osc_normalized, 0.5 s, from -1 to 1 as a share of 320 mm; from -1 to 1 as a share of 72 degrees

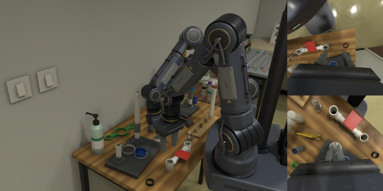R 400 -15 104, -19 -10 -98, -49 87 0, 12. L 311 150 171, 0 0 -100, 49 87 0, 49. Base. Camera 106 974 791, 32 -84 -43, -93 -36 1

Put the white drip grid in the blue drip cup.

[0.170, 0.214, -0.080, 0.002, -0.006, 0.018, 1.00, 0.000, 0.001, 0.000, 0.000, 0.000, 0.000, 0.11, 0.000, 0.000, 0.000]
